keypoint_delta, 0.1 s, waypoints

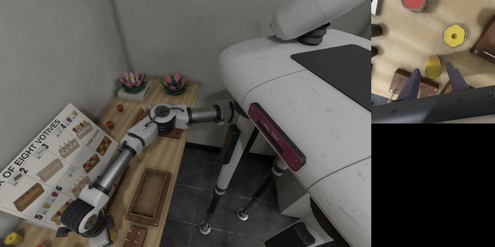R -273 710 131, -2 100 0, -45 -1 89, 51. Base. Camera 768, 0 74 67, 100 0 0

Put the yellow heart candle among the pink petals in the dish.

R500516500489500521511500479 B500500500
